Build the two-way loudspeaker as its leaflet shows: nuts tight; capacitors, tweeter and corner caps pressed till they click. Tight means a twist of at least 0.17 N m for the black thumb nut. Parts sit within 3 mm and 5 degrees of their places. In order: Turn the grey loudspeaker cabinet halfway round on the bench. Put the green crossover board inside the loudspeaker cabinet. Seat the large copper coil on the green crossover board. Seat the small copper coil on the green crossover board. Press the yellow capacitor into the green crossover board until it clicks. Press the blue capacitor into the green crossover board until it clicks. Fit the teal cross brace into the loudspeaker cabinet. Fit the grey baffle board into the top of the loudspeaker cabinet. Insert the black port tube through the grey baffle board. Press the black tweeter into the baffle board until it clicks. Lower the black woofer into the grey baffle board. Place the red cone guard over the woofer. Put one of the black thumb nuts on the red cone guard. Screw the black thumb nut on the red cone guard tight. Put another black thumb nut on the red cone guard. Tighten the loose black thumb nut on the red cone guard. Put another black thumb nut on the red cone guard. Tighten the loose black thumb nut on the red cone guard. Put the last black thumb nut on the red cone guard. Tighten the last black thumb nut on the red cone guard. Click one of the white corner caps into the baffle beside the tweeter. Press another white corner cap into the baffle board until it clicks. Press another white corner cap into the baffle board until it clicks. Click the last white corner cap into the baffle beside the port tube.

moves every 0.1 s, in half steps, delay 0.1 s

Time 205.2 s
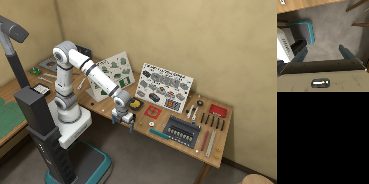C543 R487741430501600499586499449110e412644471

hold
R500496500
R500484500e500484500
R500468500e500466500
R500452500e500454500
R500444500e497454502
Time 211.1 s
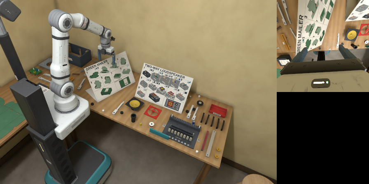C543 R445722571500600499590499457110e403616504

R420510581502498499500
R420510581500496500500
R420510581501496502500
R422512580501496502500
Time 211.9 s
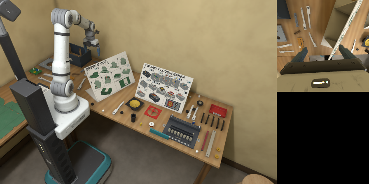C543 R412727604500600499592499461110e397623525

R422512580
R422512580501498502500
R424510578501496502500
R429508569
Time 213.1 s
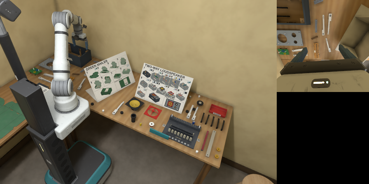C543 R386730630500600500593500464110e388635545

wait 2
B500500505
B500500519
B500500539
R496498498 B500500556
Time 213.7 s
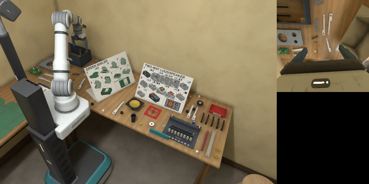C543 R382730630500600500594500466110e386635545

R494500499 B501501563
B501502557
B503503541
R501500502 B506504524
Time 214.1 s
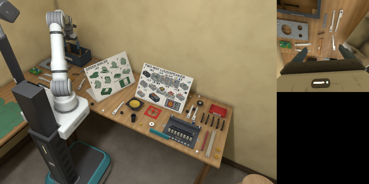C543 R364730628500600500597500477110e378635544

R504500502 B514504512
B523504505
B531504499
R502502503 B537503492
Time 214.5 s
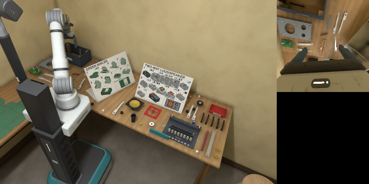C543 R361730636500600500598500481110e379635552

B542502489
B543502488
B541501487
B536501487
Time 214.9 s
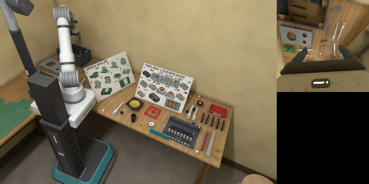C543 R367731652500600500598500481110e385635569

B530501487
B522501487
B512501487
hold
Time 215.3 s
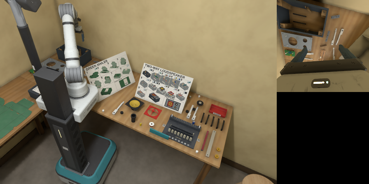C543 R371731662500600500598500480110e388635578

hold
hold
hold
hold
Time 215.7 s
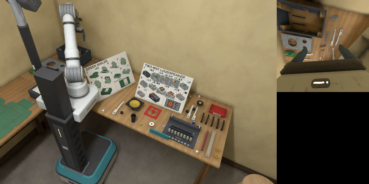C543 R373730662500600500598500480110e389635578

hold
R496504501500506500460 B500500500
R491510504500514500460
R482518509500526500460
